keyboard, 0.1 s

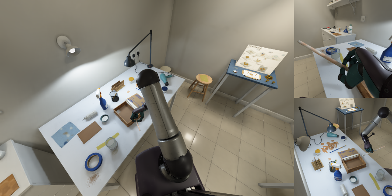R -84 690 348, -19 74 -64, -95 -30 -6, 0, tips 18 36 106, 19 57 107, 6 45 63, -10 43 55, -22 42 51. Base. Camera 849, 0 76 65, 100 0 0

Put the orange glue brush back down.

> a1 f4 i1 q4 j1 thumb 1 -1 1
